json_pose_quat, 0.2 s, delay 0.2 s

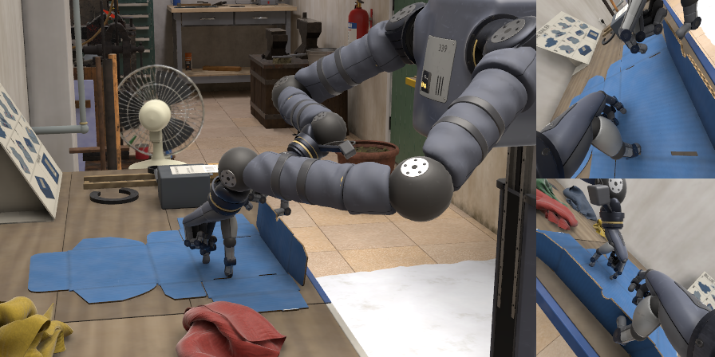R 444 -48 888, 34 11 -93, 89 29 36, 32, tips 16 14 108, 16 79 108, 6 44 74, -10 40 66, -22 39 60. L 550 55 837, 1 0 -100, -35 94 0, 43, tips 16 -6 124, 15 -84 125, 6 -43 73, -9 -41 64, -21 -40 58. Base. Camera 818 1547 1372, -23 -94 -24, -97 24 0
{"right": {"position": [0.444, -0.048, 0.888], "rotation": [0.106, 0.576, 0.797, 0.147], "gripper": 0.032, "thumb": [0.016, 0.014, 0.108], "index": [0.016, 0.079, 0.108], "middle": [0.006, 0.044, 0.074], "ring": [-0.010, 0.040, 0.066], "little": [-0.022, 0.039, 0.060]}, "left": {"position": [0.550, 0.055, 0.837], "rotation": [0.004, -0.177, 0.984, -0.002], "gripper": 0.043, "thumb": [0.016, -0.006, 0.124], "index": [0.015, -0.084, 0.125], "middle": [0.006, -0.043, 0.073], "ring": [-0.009, -0.041, 0.064], "little": [-0.021, -0.040, 0.058]}, "base": [0.000, 0.000, 0.000]}

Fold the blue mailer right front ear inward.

{"right": {"position": [0.394, -0.118, 0.894], "rotation": [0.070, 0.505, 0.852, 0.120], "gripper": 0.031, "thumb": [0.016, 0.015, 0.108], "index": [0.016, 0.079, 0.109], "middle": [0.006, 0.044, 0.075], "ring": [-0.010, 0.040, 0.067], "little": [-0.021, 0.039, 0.060]}, "left": {"position": [0.549, 0.059, 0.818], "rotation": [-0.002, -0.176, 0.984, 0.007], "gripper": 0.049, "thumb": [0.015, -0.003, 0.124], "index": [0.015, -0.090, 0.125], "middle": [0.006, -0.044, 0.072], "ring": [-0.010, -0.041, 0.064]}}
